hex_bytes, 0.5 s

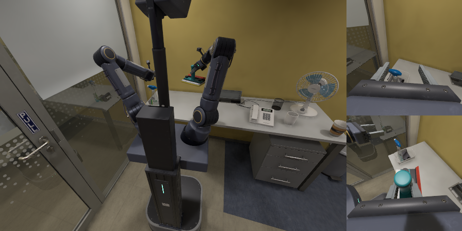R 133 382 1112, -55 72 43, 63 1 78, 30. L -194 409 1210, -1 28 96, 100 0 1, 80. Base. Camera 1607, -3 58 81, 100 6 0

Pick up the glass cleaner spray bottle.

7FE7FE7FC800800800FFF8008017FC8008008004538B8A6D8FD
